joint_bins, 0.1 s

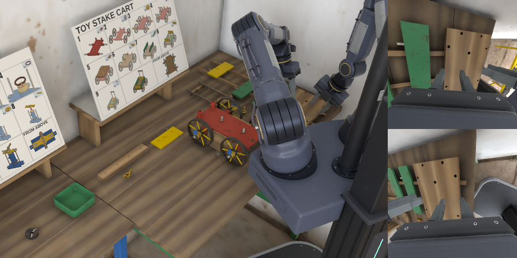R joints -7 41 -21 140 -18 -21 72, 351 -195 857, 34 16 -93, -84 -40 -37, 36. L joints -18 81 24 58 -25 68 -19, 462 -141 859, -34 -16 -93, -84 -40 38, 36. Torso joints 575. Base. Camera -785 908 1967, 68 -36 -64, -43 -90 6

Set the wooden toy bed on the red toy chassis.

127 134 125 127 124 123 133 83 128 130 127 127 128 127 127 83 128 128 128 128
